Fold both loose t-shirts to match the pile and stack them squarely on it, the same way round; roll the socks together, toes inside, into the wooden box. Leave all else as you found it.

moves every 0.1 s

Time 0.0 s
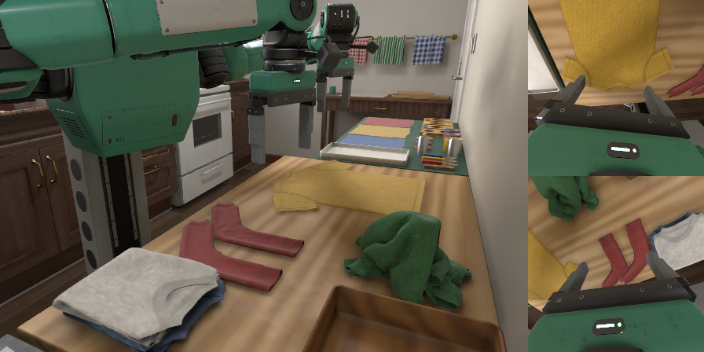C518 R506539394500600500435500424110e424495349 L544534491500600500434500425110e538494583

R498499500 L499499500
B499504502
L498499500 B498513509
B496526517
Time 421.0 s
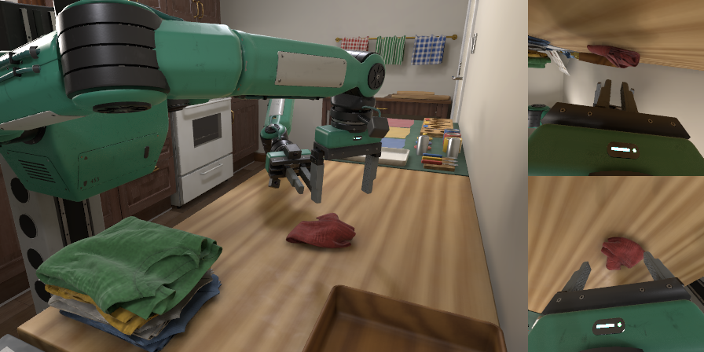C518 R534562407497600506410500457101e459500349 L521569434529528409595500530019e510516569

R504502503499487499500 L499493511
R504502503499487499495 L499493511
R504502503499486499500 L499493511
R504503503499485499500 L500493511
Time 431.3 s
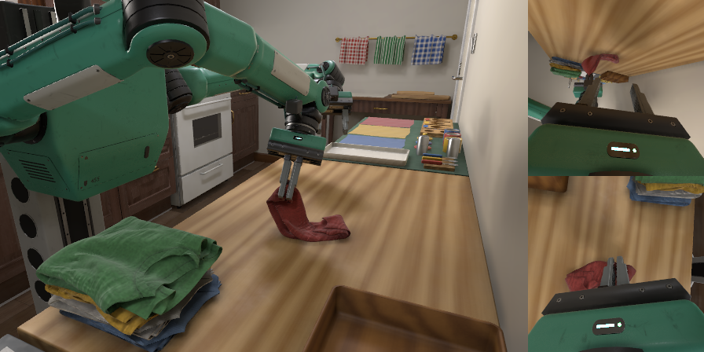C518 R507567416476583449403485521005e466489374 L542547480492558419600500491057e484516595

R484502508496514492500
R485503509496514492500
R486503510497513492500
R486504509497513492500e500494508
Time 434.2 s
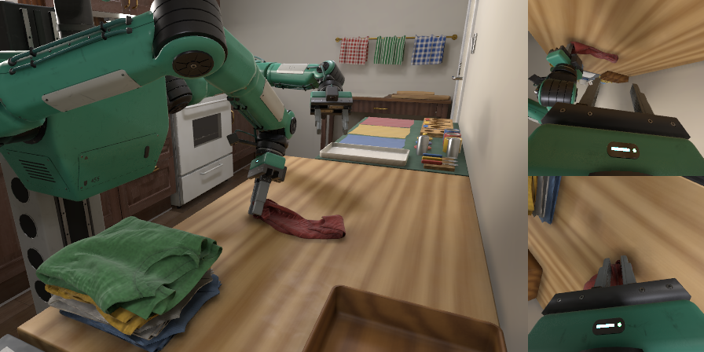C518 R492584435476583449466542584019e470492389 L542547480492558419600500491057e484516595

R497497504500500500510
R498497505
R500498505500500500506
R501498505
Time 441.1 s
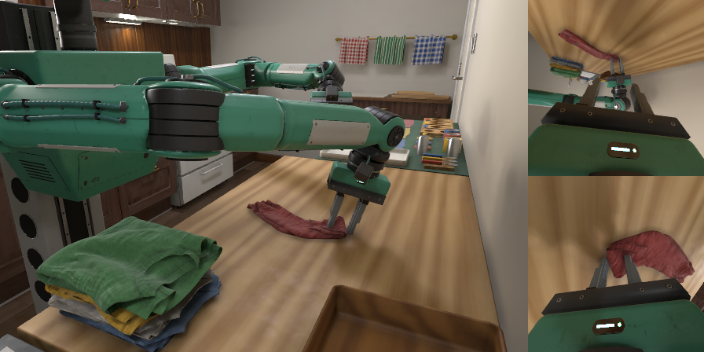C518 R536586421472596504405472512032e471520371 L542547480493558419600500491057e484516595

R496499500500500504494
R495499500500500505500
R496499500501500506496
R496499500501500507500
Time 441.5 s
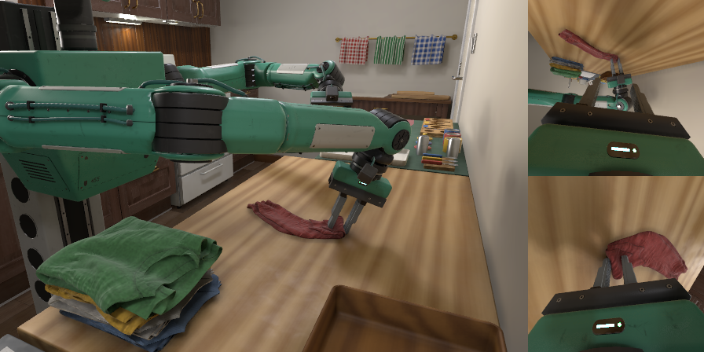C518 R535586421465593504407464512022e472522375 L542547480493558419600500491057e484516595

R496499500501500508494
R495499501502500509500
R495499500502500510496
R496499499501500510500
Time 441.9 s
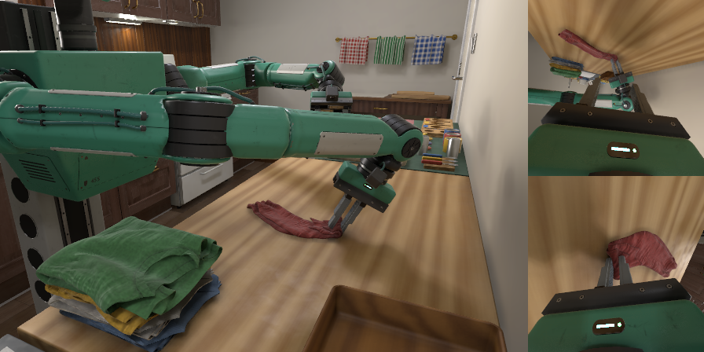C518 R534585421452587507413451511012e474525383 L542547480493558419600500491057e484516595

R496499500501500509497
R495499501500500505500
R495498500
hold
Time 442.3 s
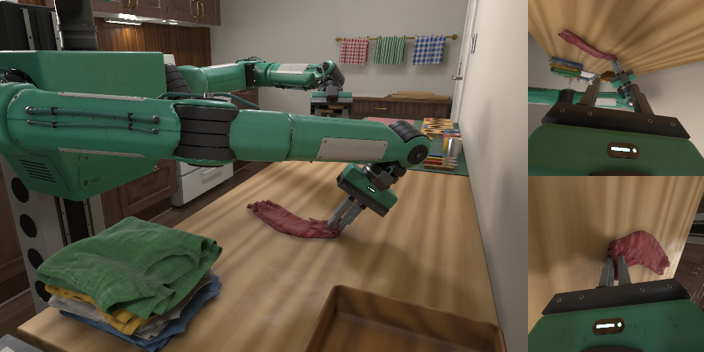C518 R533585421444583507418444511008e474528389 L542547480492558419600500491057e484516595

R498498499500500500500
hold
R498499500500500500497
hold
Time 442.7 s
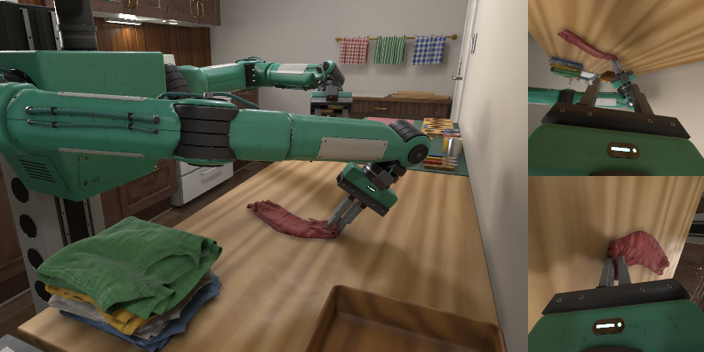C518 R533585421444583507418444511008e474528390 L542547480492558419600500491057e484516595

hold
hold
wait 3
R497499499
hold
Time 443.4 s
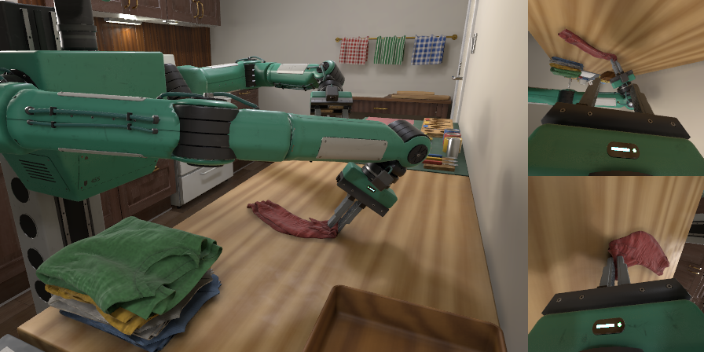C518 R533585421444583507418444511006e474528390 L542547480493558419600500491057e484516595

hold
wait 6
R497498499500501498500
R497496499499501496500
R497494499499502494500
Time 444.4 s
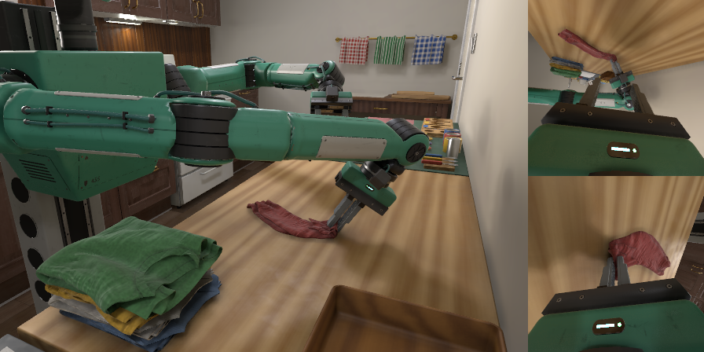C518 R533585421446584507417446512006e474526385 L542547480492558419600500491057e484516595

R497494500499502494500
R497495500499503494500
R497494501499503493500e497489484 Le502500499
R497493500499503493500e496488484
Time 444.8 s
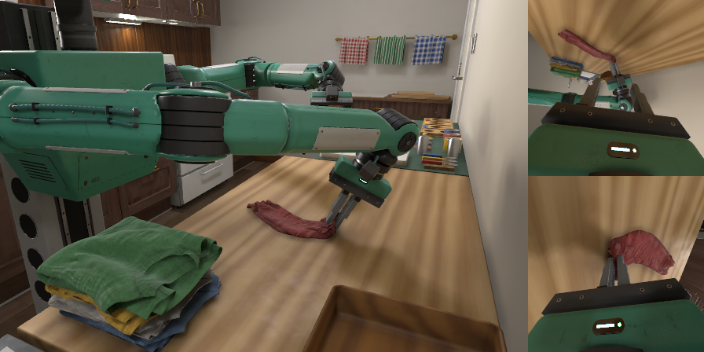C518 R532582421456590507412456517006e472522376 L542547480492558419600500491057e484516595

R496494500499503492500e496491483
R496494500499503492500e494490483
R496494500499504492500e493489483
R496493500498504491500e494490484
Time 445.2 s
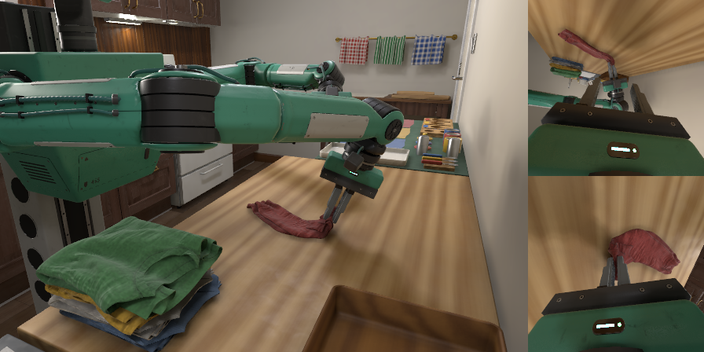C518 R531581421466594507409465521006e470516367 L542547480492558419600500491057e484517595

R495494500498504490500
R494494501498505490500
R493494501496506489500
R493494501495507488500
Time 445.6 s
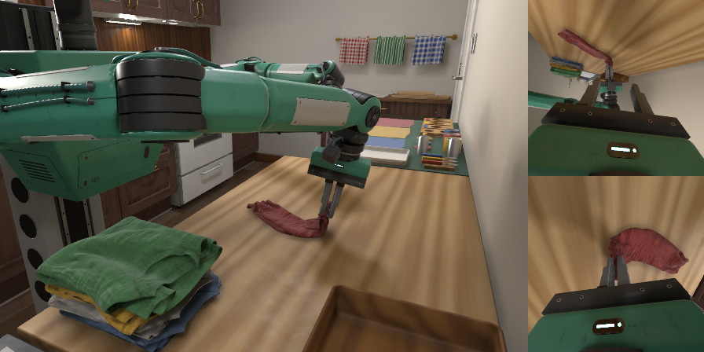C518 R529578422484599504406483530006e466511360 L542547480492558419600500491057e484516595

R492494501496507488500
R491495501496507488500
R490495501495507487500
R491497501495507487500
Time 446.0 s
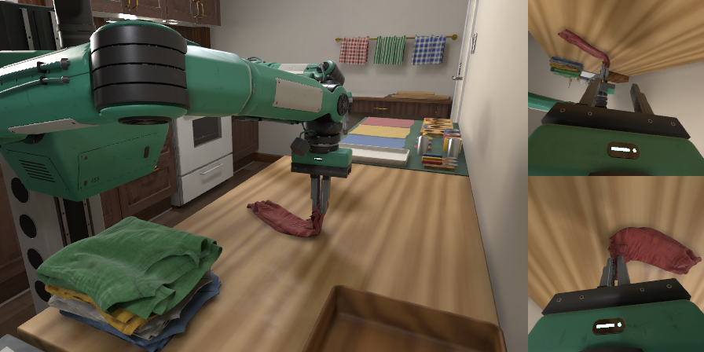C518 R526576422500600499408501540006e462504354 L542547480492558419600500491057e484516595

R491498502495507488500
R492499502493508488500
R492500502492508489500
R492500502493507489500
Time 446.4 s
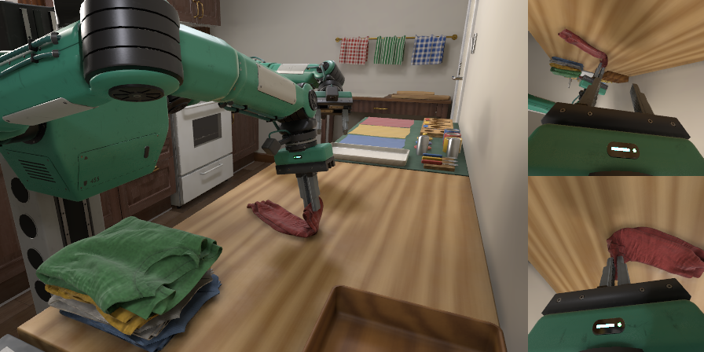C518 R522576423520597486417525550006e461497355 L542547480492558419600500491057e484516595

R493501502493507489500
R493502502493507489500
R493502502493507489500
R493502502493507489500e505490520
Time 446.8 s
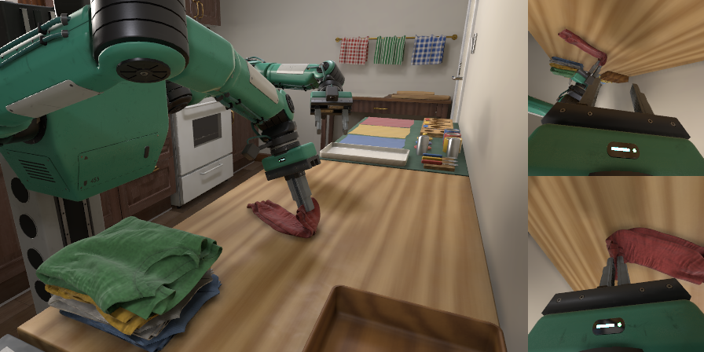C518 R519577424534590473428543554006e462492361 L542547480492558419600500491057e484516595

R494502502493507490500
R494502502493506492500
R495503501493505494500
R495503501494505494500
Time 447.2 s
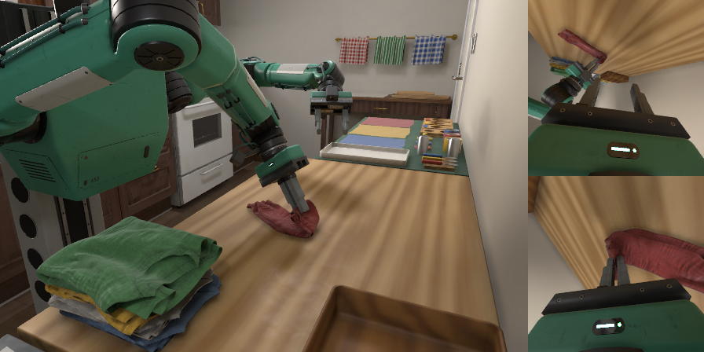C518 R517579425542582461439558555006e465489370 L542547480492558419600500491057e484516595

R495503501495505494500
R495503502495504495500
R496502502495504495500
R497502501495504495500
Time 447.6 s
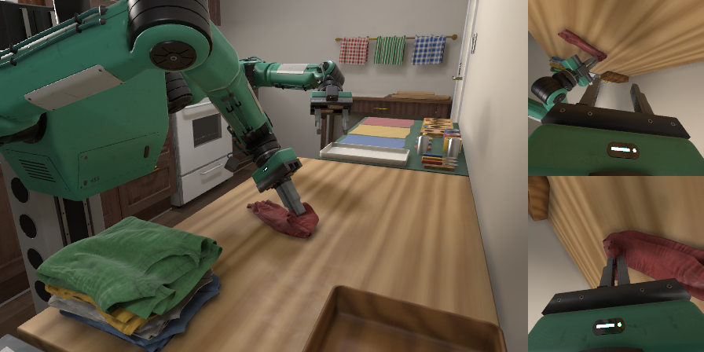C518 R516580426546575452448567554006e467490377 L542547480492558419600500491057e484516595

R497503501496503496500
R497503501496503496500
R498502501497503496500
R498500500498502498500
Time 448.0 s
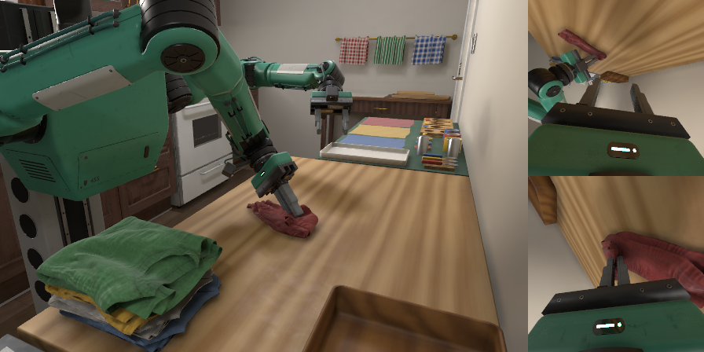C518 R515582427548569445455573552006e468491383 L542547480492558419600500491057e484516595

hold
hold
hold
R499500500
R500500500
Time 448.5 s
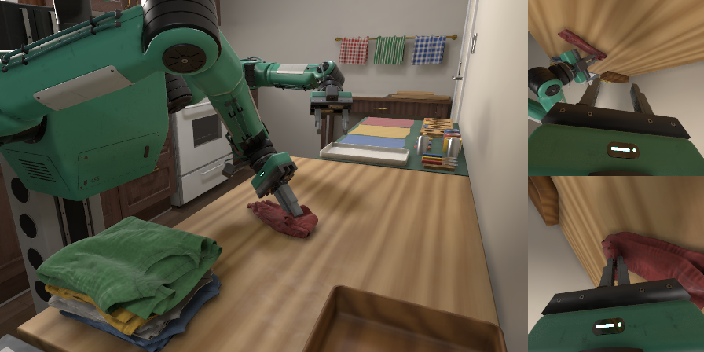C518 R515582427547568444455573552006e469491383 L542547480492558419600500491057e484516595

R500500500
R500500500
hold
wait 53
R499498499
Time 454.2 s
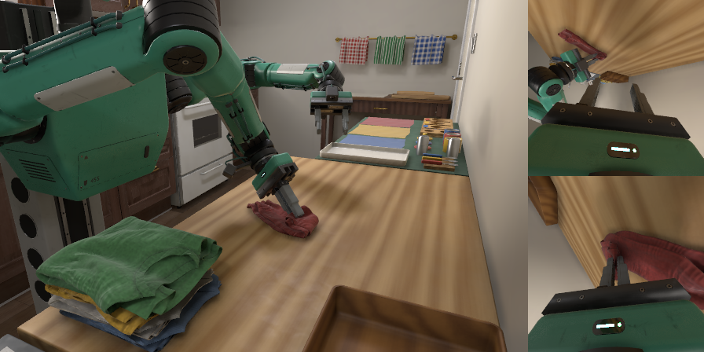C518 R515582427547568444455573552006e469491383 L542547480492558419600500491057e484516595

R499498499500500500505
R499498499
R500498498500500499505
R500497498
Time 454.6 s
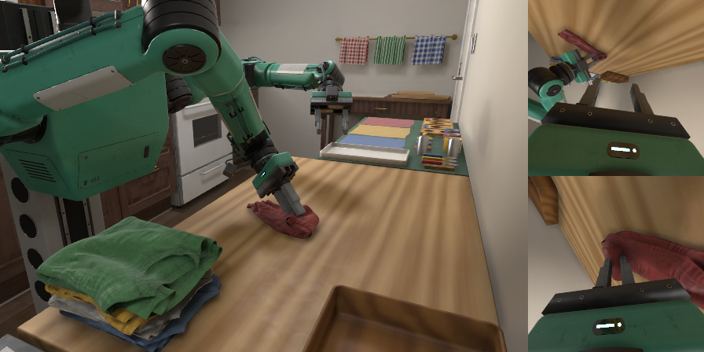C518 R516582427547568444455573552016e469491383 L542547480492558419600500491057e484516595

R499497499500500500500
R498496501
R497495503
R495494504
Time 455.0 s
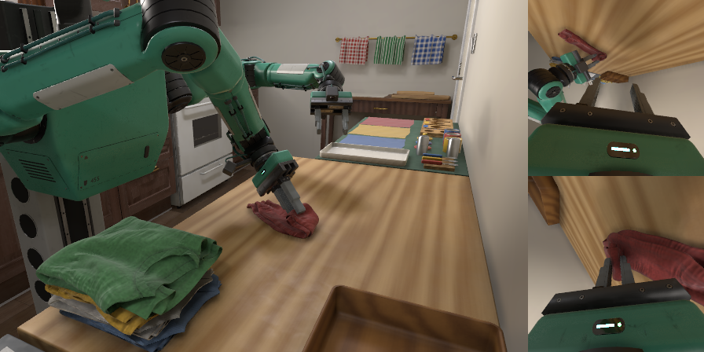C518 R516581427548568444455573552016e468490383 L542547480492558419600500491057e484516595

R495494504
R496494504
R496494504
R495494503
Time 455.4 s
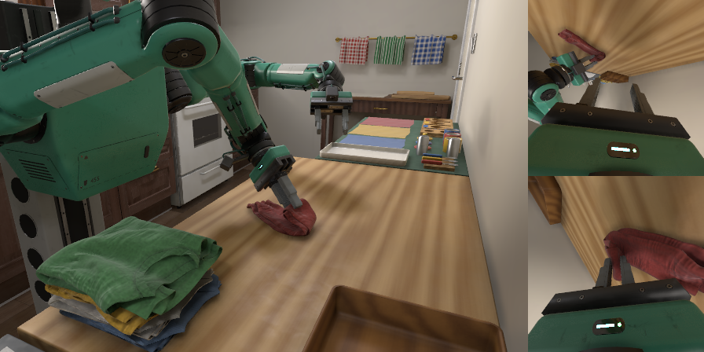C518 R514578429548568444455573551016e468489384 L542547480492558419600500491057e484516595

R495494503501500500503
R496493503502500502500
R497491502504500503503
R497490501506500504500
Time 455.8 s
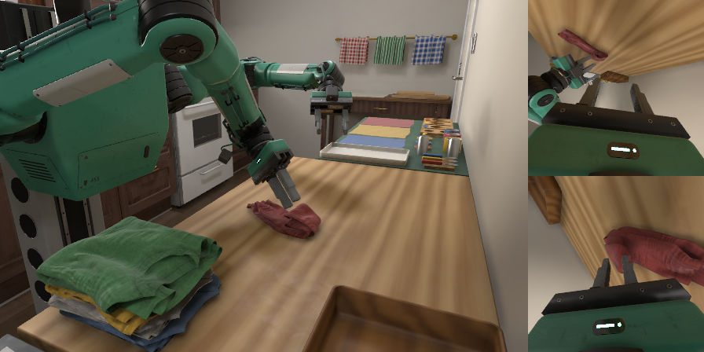C518 R513576430546570446454571553023e467487382 L542547480492558419600500491057e484516595

R497489501506500506504
R498489501507500506500
R498490501508500506504
R498492500509500508500
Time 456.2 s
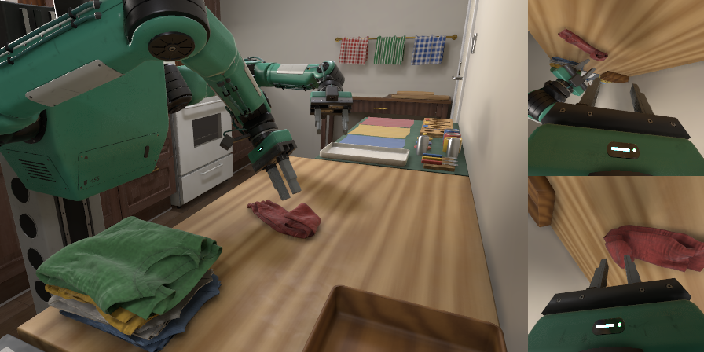C518 R512571431539580455448560561030e465486375 L542547480492558419600500491057e484516595

R499494499511500509504
R500496498512500510500
R501497497512500510505
R501497495512500511500
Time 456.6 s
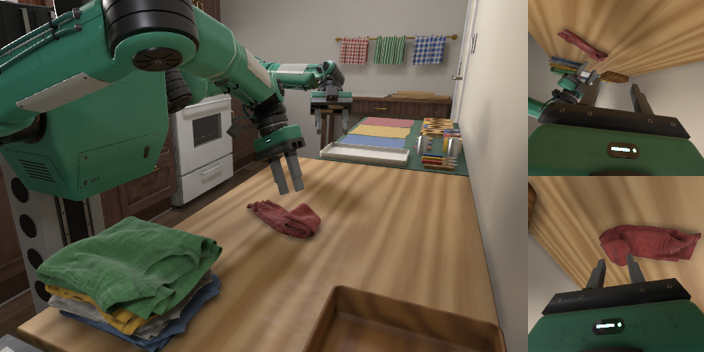C518 R512569431526592470440540570039e463490365 L542547480492558419600500491057e484516595

R501497494513500511504
R502497493513500510500
R503498493512500510503
R504499492511500510500
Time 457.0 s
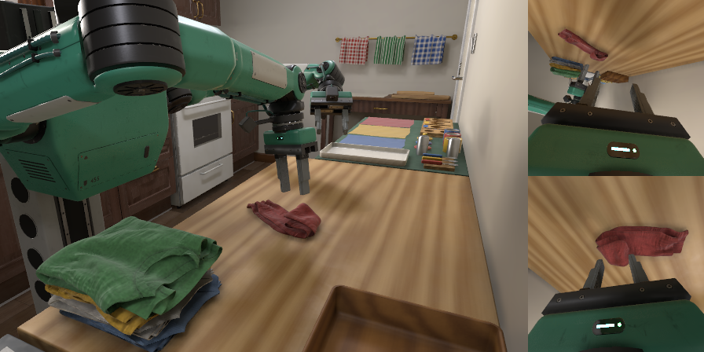C518 R514568428510599489436515575046e461497355 L542547480493558419600500491057e484516595

R504498492511500509503
R504498491510500508500
R504499491509500508503
R503499492508500507500
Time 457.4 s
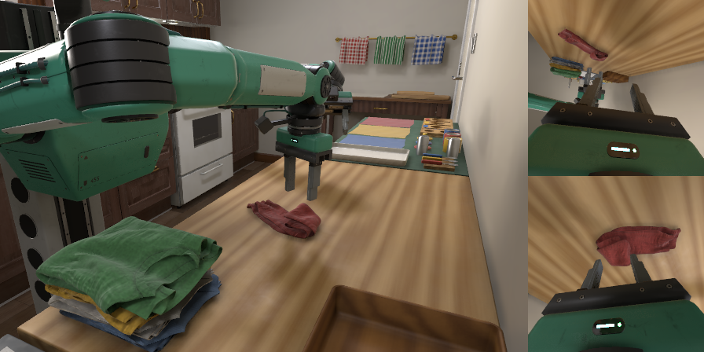C518 R516568424496600504435494576052e460504349 L542547480493558419600500491057e484516595

R503500493507500505500
hold
R499499499501500501500
hold
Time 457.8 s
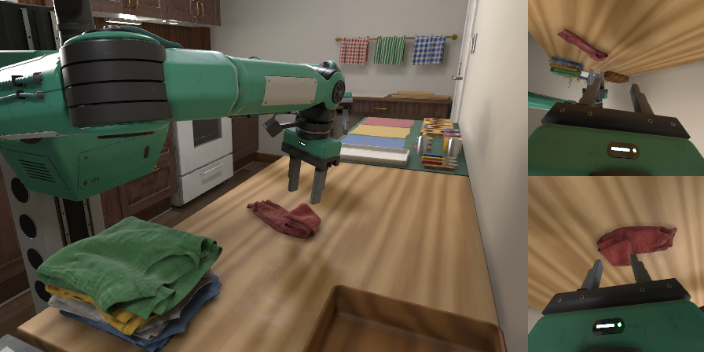C518 R517568422491599511435486575052e459507347 L542547480492558419600500491057e484516595

hold
hold
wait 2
R499498499
hold
